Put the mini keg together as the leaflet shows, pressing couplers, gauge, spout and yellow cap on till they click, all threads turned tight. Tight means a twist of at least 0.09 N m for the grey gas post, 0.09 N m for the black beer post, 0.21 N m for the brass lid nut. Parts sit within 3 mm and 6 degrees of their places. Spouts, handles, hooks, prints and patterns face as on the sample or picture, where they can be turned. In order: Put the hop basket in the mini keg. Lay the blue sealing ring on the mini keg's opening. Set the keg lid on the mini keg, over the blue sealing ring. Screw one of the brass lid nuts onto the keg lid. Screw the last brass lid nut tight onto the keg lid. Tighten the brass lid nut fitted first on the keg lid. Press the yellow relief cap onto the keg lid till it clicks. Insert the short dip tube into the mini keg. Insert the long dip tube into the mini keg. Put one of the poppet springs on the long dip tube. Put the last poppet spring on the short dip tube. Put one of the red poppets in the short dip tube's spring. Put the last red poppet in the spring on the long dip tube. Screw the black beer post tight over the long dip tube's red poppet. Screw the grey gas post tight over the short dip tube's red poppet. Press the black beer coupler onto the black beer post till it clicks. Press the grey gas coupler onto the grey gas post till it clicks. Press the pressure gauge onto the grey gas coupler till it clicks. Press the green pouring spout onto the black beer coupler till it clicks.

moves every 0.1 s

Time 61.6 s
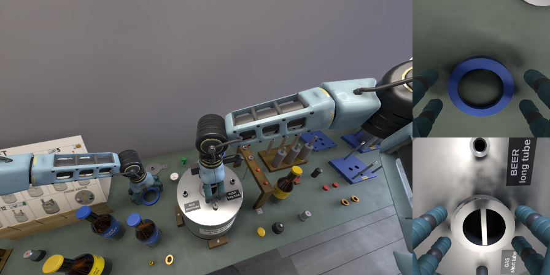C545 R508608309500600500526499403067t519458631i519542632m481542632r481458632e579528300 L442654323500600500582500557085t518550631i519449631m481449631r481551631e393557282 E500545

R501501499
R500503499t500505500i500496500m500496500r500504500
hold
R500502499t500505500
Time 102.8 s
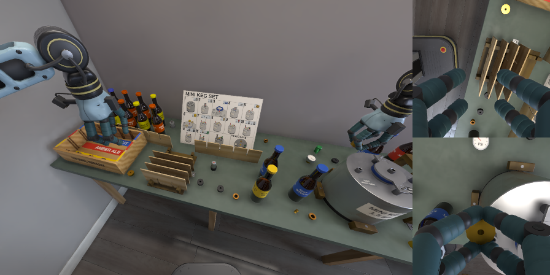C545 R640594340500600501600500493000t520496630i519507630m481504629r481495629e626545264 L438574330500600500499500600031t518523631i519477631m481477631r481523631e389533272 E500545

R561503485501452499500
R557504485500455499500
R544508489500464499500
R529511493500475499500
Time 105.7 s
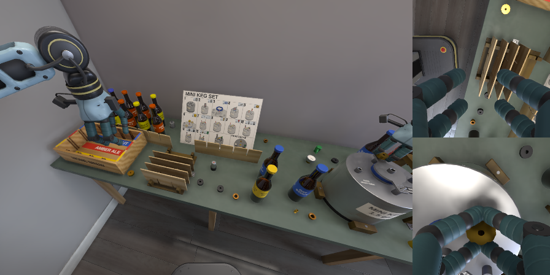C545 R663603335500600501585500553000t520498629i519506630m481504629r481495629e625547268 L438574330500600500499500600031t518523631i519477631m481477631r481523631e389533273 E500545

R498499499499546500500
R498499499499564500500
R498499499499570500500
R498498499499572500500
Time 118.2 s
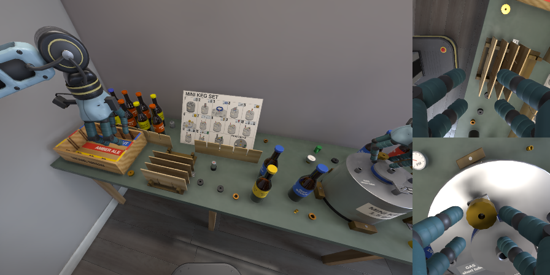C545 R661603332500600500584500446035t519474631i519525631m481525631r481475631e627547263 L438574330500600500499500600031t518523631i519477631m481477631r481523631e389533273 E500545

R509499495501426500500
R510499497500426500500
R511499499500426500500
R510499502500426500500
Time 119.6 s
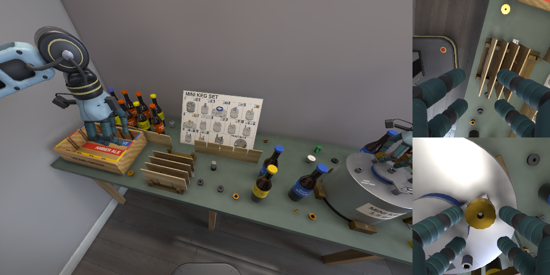C545 R667603333500600500564500577034t519475631i519525631m481525631r481475631e625548268 L438574330500600500499500600031t518523631i519477631m481477631r481523631e389533272 E500545

Rt500503499i500497499m500496499r500503499
Rt500506498i500491498m500490498r500510498
Rt500508497i500487496m500488496r500512496
R499498499500502500500t500510497i500485495m500487495r500513495
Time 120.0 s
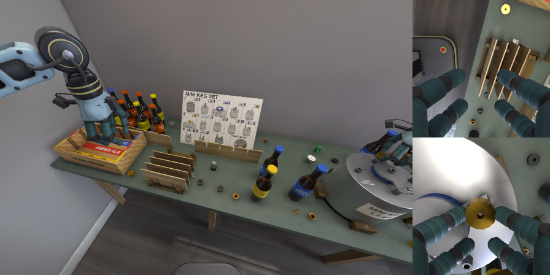C545 R667603333500600500564500577024t519479630i519520630m481512629r481487628e625548268 L438574330500600500499500600031t518523631i519477631m481477631r481523631e389533272 E500545

R498498498500504500500t500511497i500485495m500489496r500511496
R496498497500517500500t500512497i500485495r500506498
R494498495500538500500e503498493
R491498494500556500500t500511497e504497489
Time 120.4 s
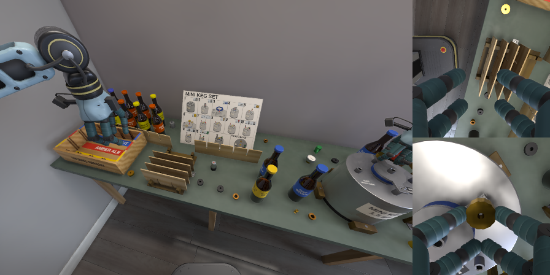C545 R666603332500600500582500557023t519480631i519520630m481507626r481493626e625548267 L438574330500600500499500600031t518523631i519477631m481477631r481523631e389533272 E500545

R489498495500566500500e504498489
R488499497500570500500e503499491
R488499499500571500500e502500495
R488498501501571500500e502499497
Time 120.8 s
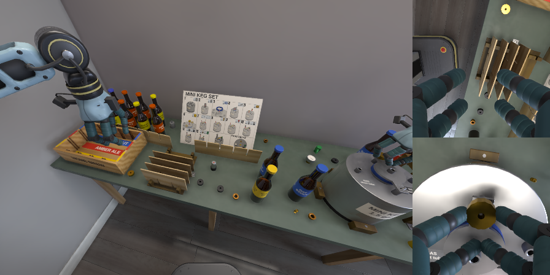C545 R662603331500600500598500480023t519481631i519520631m481507626r481493626e627547263 L438574330500600500499500600031t518523631i519477631m481477631r481523631e389533273 E500545

R489498503501570500500
R490499505500570500500
R491499507500571500500
R493498509500571500500
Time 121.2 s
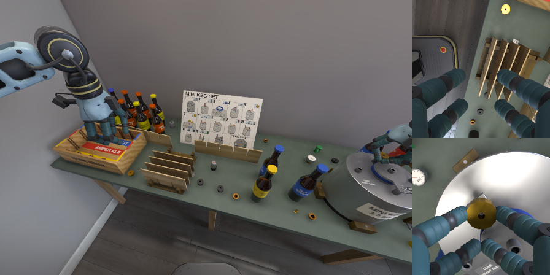C545 R659603333500600500551500414023t519481631i519520631m481507626r481493626e627547263 L438574330500600500499500600031t518523631i519477631m481477631r481523631e389533273 E500545

R495498510500571500500
R497499510500570500500i500483494
R499499510500570500500
R502499509500570500500e491496517
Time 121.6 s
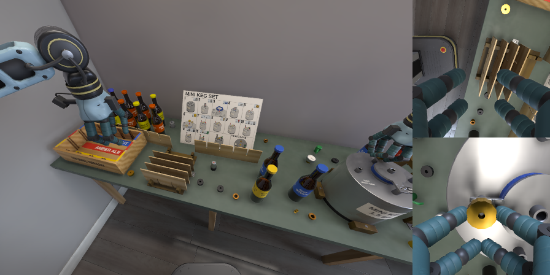C545 R659603336500600500481500402023t519481631i519520631m481507626r481493626e625547267 L438573330500600500499500600031t518523631i519477631m481477631r481523631e389533272 E500545

R504498509500570500500
R506498507500571499500
R507499506500571499500
R508499504500570499500
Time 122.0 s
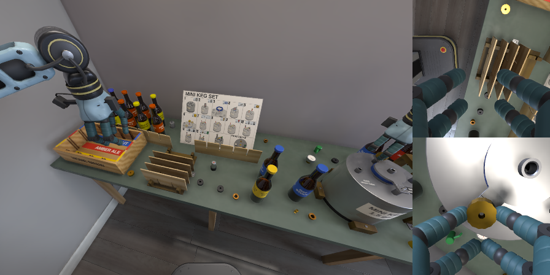C545 R661603340500600500410500457023t519481631i519520631m481507626r481493626e622546273 L438574330500600500499500600031t518523631i519477631m481477631r481523631e389533272 E500545

R509499502500570500500
R509499499500570500500
R509499497500571500500
R508499495500570500500
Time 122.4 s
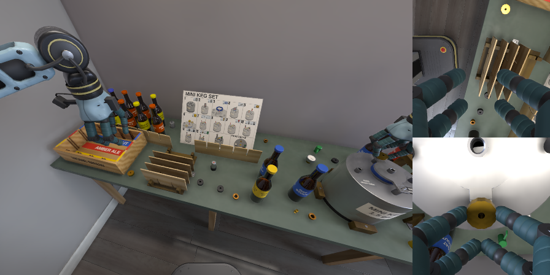C545 R665603340499600500407499538023t519481631i519520631m481507626r481493626e619547278 L438574330500600500499500600031t518523631i519477631m481477631r481523631e389533272 E500545

R508498493500570500500
R506498491500570500500
R505499490499571500500
R503499489499571500500
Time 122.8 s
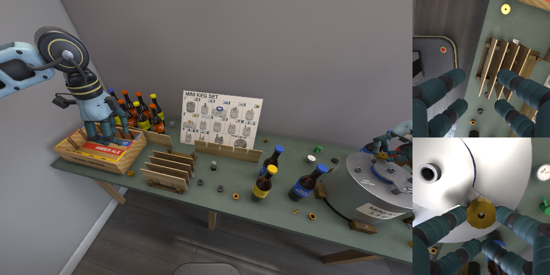C545 R667603337500600500465500594023t519481631i519520631m481507626r481493626e620548277 L438574330500600500499500600031t518523631i519477631m481477631r481523631e389533272 E500545

R500498488500571500500
R499498490500557500500t500505499i500491498m500499500r500501500e508494484
Rt500501500i500501500m500499500r500499500
R499499497500508500500t500498500i500502500m500502500r500498500
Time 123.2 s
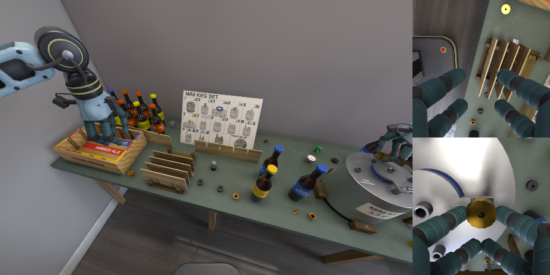C545 R668603335500600500523500597025t519480631i519521631m481507627r481492627e622546272 L438574330500600500499500600031t518523631i519477631m481477631r481523631e389533273 E500545

R499499500500491500500t500496500i500504500m500504500r500496500
R499499503500472500500t500494500i500506500m500511502r500490502
R498499506500453500500i500505500m500513503r500487503
R497499508500438500500t500498500i500501500m500512503r500488503
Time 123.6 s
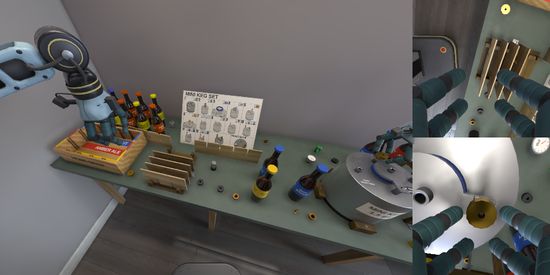C545 R668603336500600500487500599037t519474631i519527631m481517629r481482629e621546275 L438574330500600500499500600031t518523631i519477631m481477631r481523631e389533272 E500545

R495499509500430500500m500509503r500491503
R493499508500427499500t500501500
R491499507501426499500m500504501r500497501
R489499505501426500500
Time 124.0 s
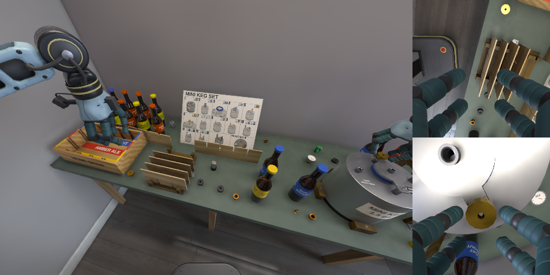C545 R666603339500600500417500555035t519475631i519526631m481524631r481476631e619547278 L439574330500600500499500600031t518523631i519477631m481477631r481523631e389533272 E500545

R488499503500426500500
R487499500500427500500r500499500
R488499498500427500500
R488499495501427500500
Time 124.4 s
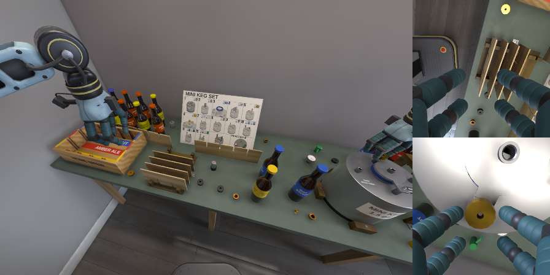C545 R662603340500600500404500472035t519475631i519525631m481525631r481475631e621547275 L438574330500600500499500600031t518523631i519477631m481477631r481523631e389533272 E500545

R489499493501426500500e510497484
R490498491501426500500e510497484
R492499490500426500500e507498485
R494499488500427500500e507499485
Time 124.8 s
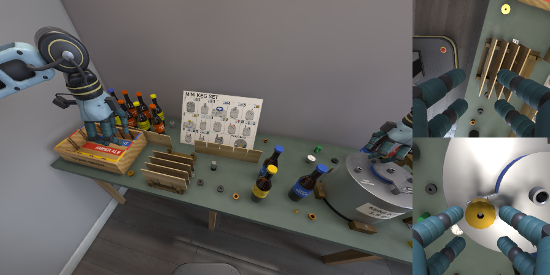C545 R659603337500600500460500409035t519475631i519525631m481525631r481475631e624546269 L438574330500600500499500600031t518523631i519477631m481477631r481523631e389533272 E500545

R496499488500427500500
R499499487500427500500
R502499488500426500500
R504499488500426500500
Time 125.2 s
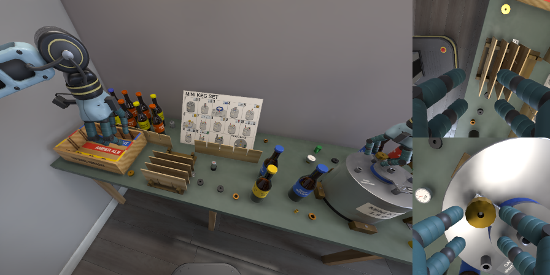C545 R659603334500600500544500410035t519475631i519525631m481525631r481475631e627547264 L438574330500600500499500600031t518523631i519477631m481477631r481523631e389533272 E500545

R506499490500426500500
R508499492500426500500
R509499493500426500500
R510499496501427500500
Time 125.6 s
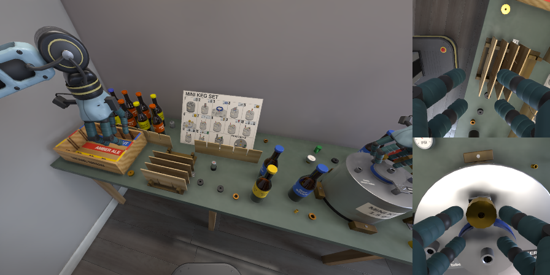C545 R662603331500600500597500476035t519475631i519525631m481525631r481475631e627548263 L438574330500600500499500600031t518523631i519477631m481477631r481523631e389533272 E500545

R510499498500427500500
R510499501500426500500e494496513
R510499503500426500500
R508499504501438500500
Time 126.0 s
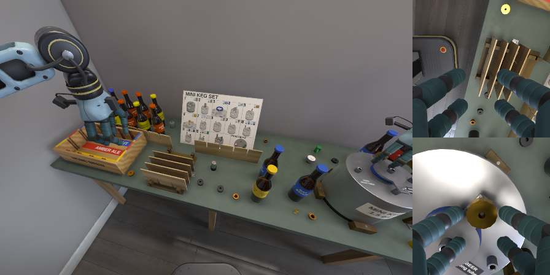C545 R666603332500600500582501558035t519475631i519525631m481525631r481475631e626547266 L438574330500600500499500600031t518523631i519477631m481477631r481523631e389533272 E500545

R504499503501459500500
R501499501500479499500
hold
hold
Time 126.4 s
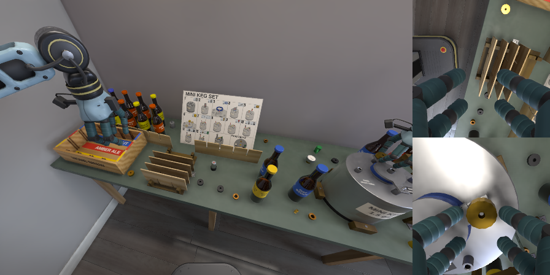C545 R666603333500600500564500577035t519475631i519525631m481525631r481475631e625547268 L438574330500600500499500600031t518523631i519477631m481477631r481523631e389533272 E500545

R499499498500500500500
hold
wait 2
R499499500
Rt500506500i500494500m500494500r500506500
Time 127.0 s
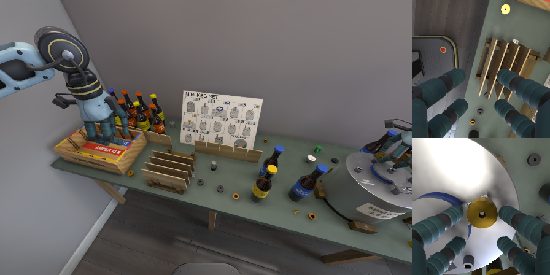C545 R667603333500600500564500577035t519475631i519525631m481525631r481475631e625547268 L438574330500600500499500600031t518523631i519477631m481477631r481523631e389533272 E500545

Rt500503500i500498500m500498500r500502500
Rt500505498i500492498m500492498r500508498
Rt500501500i500495500m500495500r500505500
Ri500500501
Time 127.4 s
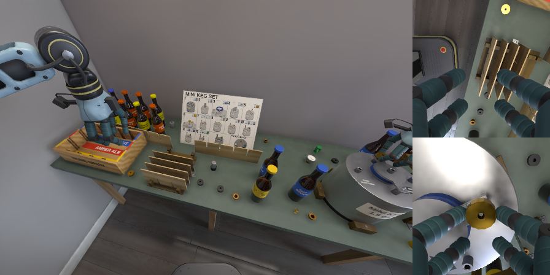C545 R667603333500600500564500577027t519478631i519521631m481519630r481481630e625547268 L438574330500600500499500600031t518523631i519477631m481477631r481523631e389533272 E500545

Rt500499500i500501500m500497501r500503501
R499499499m500496501r500504501
Rt500504499i500493498m500496499r500504499
Rt500509498i500487496m500491496r500509496
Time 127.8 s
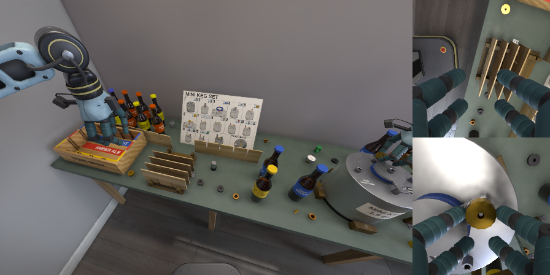C545 R667603333500600500564500577028t519478631i519522631m481515631r481485631e625547269 L438574330500600500499500600031t518523631i519477631m481477631r481523631e389533272 E500545

Rt500512497i500481494m500487494r500513494
Rt500512496i500483494
R499498499500503500500t500512496i500482494m500493497r500507497
R498498498500509500500i500483494
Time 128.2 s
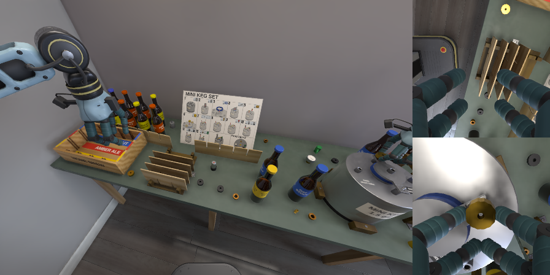C545 R667603333500600500564500577024t519480631i519519631m481506627r481494627e625547269 L438574330500600500499500600031t518523631i519477631m481477631r481523631e389533272 E500545

R496498496500527500500
R493499495501545500500
R491499494501558500500
R489498496500563500500
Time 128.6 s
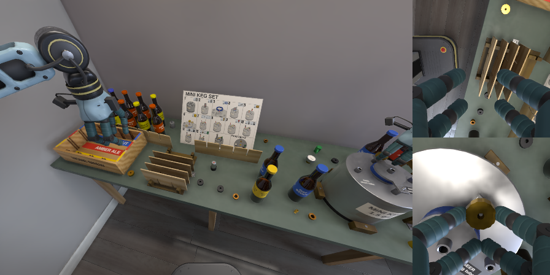C545 R665603332500600500590500543024t519480631i519519631m481506627r481494627e626547265 L438574330500600500499500600031t518523631i519477631m481477631r481523631e389533272 E500545

R489498498500565500500
R489498499500565500500
R489499501500565500500
R489499503500565500500
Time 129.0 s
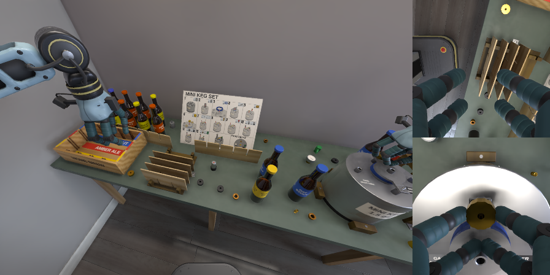C545 R662603332500600500595500469024t519480631i519520631m481506627r481494627e627548263 L438574330500600500499500600031t518523631i519477631m481477631r481523631e389533273 E500545

R490499505500566500500e498497505
R491498506500566500500e497495506
R493498508500565500500
R495498508500563500500
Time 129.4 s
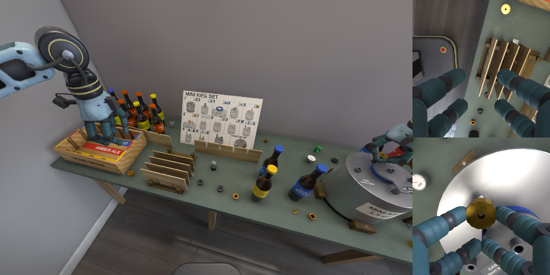C545 R659603334500600500546500411024t519480631i519520631m481506627r481494627e626547264 L438574330500600500499500600031t518523631i519477631m481477631r481523631e389533273 E500545

R497499507500554500500
R498499506501543500500
R499499505501535500500
R499498504500531500500
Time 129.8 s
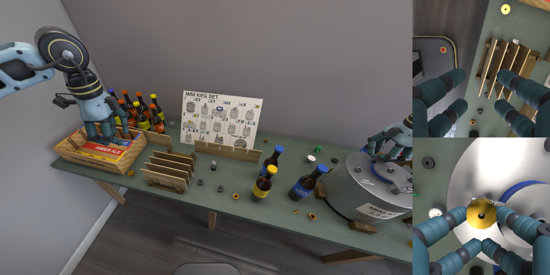C545 R659603336500600500491500400024t519480630i519520631m481506627r481494627e625547267 L438574330500600500499500600031t518523631i519477631m481477631r481523631e389533273 E500545

R500498504500530500500
R500499504500529500500
R500499502500520499500
R499499501500511499500
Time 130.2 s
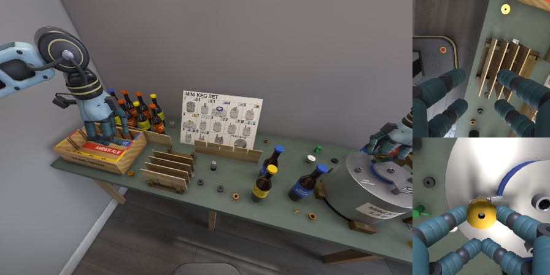C545 R659603338499600500461500408024t519480630i519520631m481506627r481494627e624547269 L438574330500600500499500600031t518523631i519477631m481477631r481523631e389533272 E500545

hold
hold
hold
R500498502500519500500
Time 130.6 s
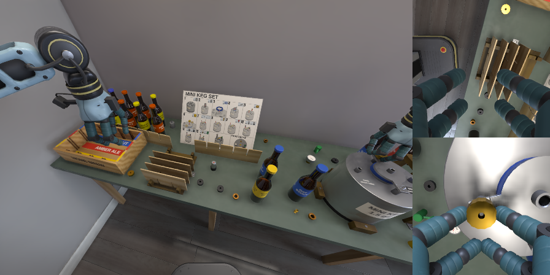C545 R659603338500600500456500410024t519480630i519520631m481506627r481494627e624547270 L438574330500600500499500600031t518523631i519477631m481477631r481523631e389533273 E500545

R502498504500538500500
R504499505500553500500
R506499505500557500500
R507499504500559500500
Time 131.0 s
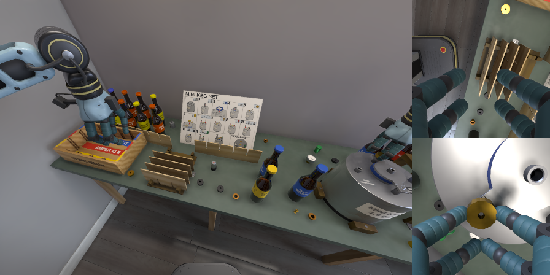C545 R660603340499600500417499444024t519480630i519520631m481506627r481494627e622547273 L438574330500600500499500600031t518523631i519477631m481477631r481523631e389533272 E500545

R507499502500559499500
R508499501500559499500
R508499499500556499500
R505498499500539500500
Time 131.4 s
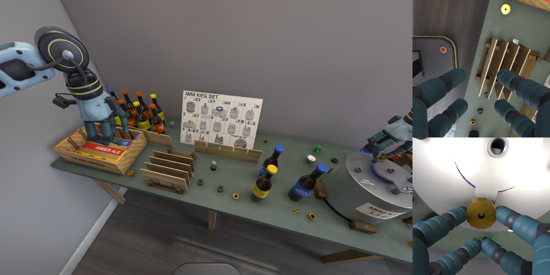C545 R664603340500600500400500509024t519480630i519520631m481506627r481494627e619548278 L438574330500600500499500600031t518523631i519477631m481477631r481523631e389533273 E500545

R502498499500521500500
hold
hold
hold
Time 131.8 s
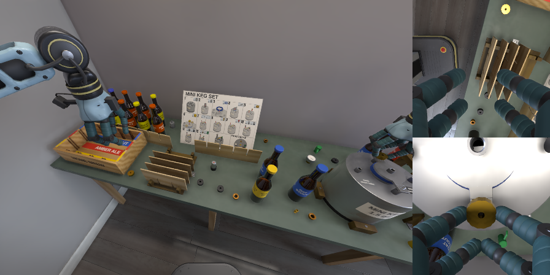C545 R664603340499600500404499528024t519480630i519520631m481506627r481494627e618548280 L438574330500600500499500600031t518523631i519477631m481477631r481523631e389533273 E500545

hold
R501499498500519499500
R504499496500538499500
R506499494500552500500
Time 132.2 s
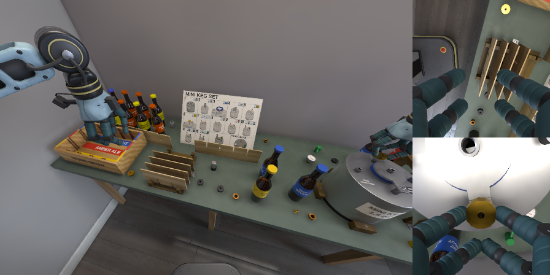C545 R665603340500600500408500538024t519480631i519520631m481506627r481494627e618548280 L438574330500600500499500600031t518523631i519477631m481477631r481523631e389533273 E500545

R506498493500557500500
R504499492500559500500
R503499491500559500500e505494491
R502498490500559500500e508494487
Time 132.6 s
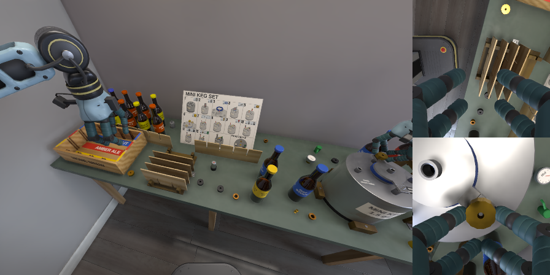C545 R667603338500600500459500591024t519480631i519519631m481506627r481494627e619548278 L438574330500600500499500600031t518523631i519477631m481477631r481523631e389533273 E500545

R501498490500556500500e508494486
R500499492500540500500
hold
R499498498500508500500
